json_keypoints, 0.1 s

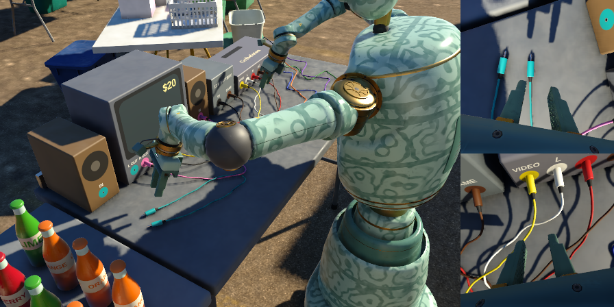R 567 -223 79, 38 0 -93, 1 -100 0, 32. L 524 463 73, 21 29 -93, 84 -55 2, 32. Base. Camera -137 1057 804, 46 -67 -59, -84 -54 -4
{"right": {"points": [521.7, -224.0, 189.7, 566.9, -197.6, 78.7, 567.3, -249.2, 78.6]}, "left": {"points": [498.8, 427.7, 184.8, 545.6, 449.0, 73.4, 502.4, 477.2, 72.6]}, "base": [0.0, 0.0, 0.000]}

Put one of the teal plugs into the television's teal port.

{"left": {"points": [493.3, 433.7, 184.3, 538.2, 458.6, 72.8, 493.0, 483.3, 72.0]}, "base": [0.2, 0.0, 0.000]}
